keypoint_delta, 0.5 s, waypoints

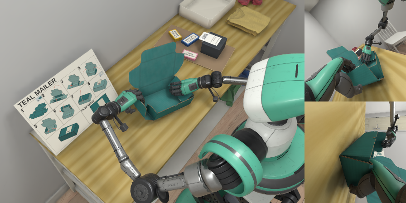R 149 1121 898, -49 63 60, -80 -5 -60, 45, tips 15 24 124, 20 85 125, 4 84 125, -12 77 122, -28 79 109. L -55 1009 709, 32 87 38, -59 50 -63, 44, tips 15 -19 124, 21 -77 125, 4 -78 125, -13 -83 122, -28 -78 109. Base. Camera 1149, 1 81 59, 100 -1 0

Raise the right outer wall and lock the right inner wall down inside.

R500502500496499498503500504t501500500i501499500m500498500r500500500l500500500 L462526476502502492505498500t500504500i500499500m500500500r500510498l501493499 B500500500
